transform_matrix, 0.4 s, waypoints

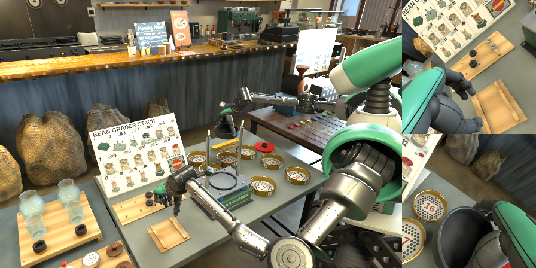R 606 -156 223, -4 1 -100, 88 -47 -4, 96, tips 16 -16 121, 22 114 119, 4 114 121, -13 110 120, -28 105 102. L 549 352 154, 0 1 -100, -91 41 0, 37, tips 15 -21 125, 24 -73 126, 6 -73 125, -10 -40 66, -21 -39 59. Base. Camera 107 890 790, 47 -76 -45, -85 -53 1
right matrix: 0.469 0.882 -0.039 0.606 0.883 -0.469 0.011 -0.156 -0.008 -0.040 -0.999 0.223; gripper: 0.096; thumb: 0.016 -0.016 0.121; index: 0.022 0.114 0.119; middle: 0.004 0.114 0.121; ring: -0.013 0.110 0.120; little: -0.028 0.105 0.102
left matrix: -0.413 -0.911 -0.002 0.549 -0.911 0.413 0.007 0.352 -0.006 0.005 -1.000 0.154; gripper: 0.037; thumb: 0.015 -0.021 0.125; index: 0.024 -0.073 0.126; middle: 0.006 -0.073 0.125; ring: -0.010 -0.040 0.066; little: -0.021 -0.039 0.059
base: 0.000 0.000 0.000

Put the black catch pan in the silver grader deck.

right matrix: 0.440 0.897 -0.041 0.596 0.898 -0.440 0.010 -0.053 -0.009 -0.041 -0.999 0.250; thumb: 0.012 0.003 0.124; index: 0.021 0.096 0.124; middle: 0.005 0.104 0.123; ring: -0.012 0.102 0.122; little: -0.028 0.105 0.101
left matrix: -0.413 -0.911 -0.001 0.548 -0.911 0.413 0.007 0.352 -0.006 0.004 -1.000 0.154; gripper: 0.036; index: 0.024 -0.073 0.125; middle: 0.006 -0.073 0.126
